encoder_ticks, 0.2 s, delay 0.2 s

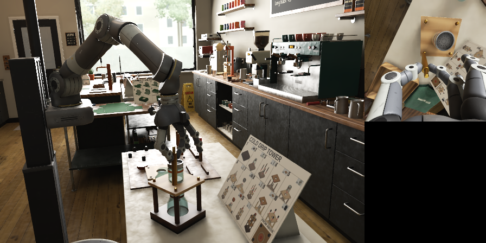R joints 49 50 -22 70 0 75 -121, 390 -596 1071, 3 2 -100, 90 43 4, 10, tips 0 -18 175, 30 95 176, 0 16 177, -30 95 176. Torso joints 885. Base. Camera 119 -1527 1427, 30 92 -25, 95 -32 -4
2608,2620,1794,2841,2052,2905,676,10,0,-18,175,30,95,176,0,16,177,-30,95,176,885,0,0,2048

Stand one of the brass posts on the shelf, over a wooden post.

2616,2621,1802,2846,2063,2897,670,0,0,10,161,30,95,176,0,-26,152,-30,95,176,885,0,0,2048
